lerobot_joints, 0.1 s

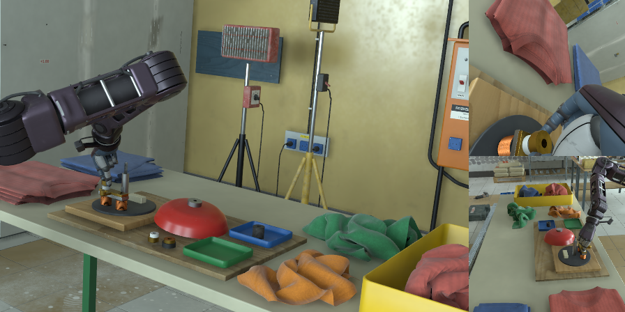R joints 115 26 -126 112 63 -33 38, 501 5 102, 22 -13 -97, 48 88 -1, 11, tips 12 23 104, 13 55 105, 6 37 54, -8 34 49, -18 34 44. Torso joints 566. Base. Camera -644 -1062 505, 84 51 -20, 53 -84 7
{"j1.pos": 114.5, "j2.pos": 26.3, "j3.pos": -125.5, "j4.pos": 112.1, "j5.pos": 63.5, "j6.pos": -32.8, "j7.pos": 37.7, "grip.pos": 13, "thumb_x.pos": 12.2, "thumb_y.pos": 22.5, "thumb_z.pos": 103.7, "index_x.pos": 12.5, "index_y.pos": 54.6, "index_z.pos": 105.3, "middle_x.pos": 5.9, "middle_y.pos": 36.7, "middle_z.pos": 53.8, "ring_x.pos": -8.2, "ring_y.pos": 33.5, "ring_z.pos": 49.3, "little_x.pos": -18.0, "little_y.pos": 33.5, "little_z.pos": 44.3, "t1.pos": 565.7, "forward.pos": 0.0, "left.pos": 0.0, "turn_left.pos": 0.0}

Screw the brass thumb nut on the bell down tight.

{"j1.pos": 111.6, "j2.pos": 23.6, "j3.pos": -120.2, "j4.pos": 114.2, "j5.pos": 56.0, "j6.pos": -51.2, "j7.pos": 61.6, "grip.pos": 0, "thumb_x.pos": 13.4, "thumb_y.pos": 34.5, "thumb_z.pos": 100.9, "index_x.pos": 14.6, "index_y.pos": 40.4, "index_z.pos": 100.8, "middle_x.pos": 5.8, "middle_y.pos": 37.2, "middle_z.pos": 53.3, "ring_x.pos": -8.2, "ring_y.pos": 34.1, "ring_z.pos": 48.3, "little_x.pos": -18.0, "little_y.pos": 34.6, "little_z.pos": 43.5, "t1.pos": 565.8, "forward.pos": 0.0, "left.pos": 0.0, "turn_left.pos": 0.0}
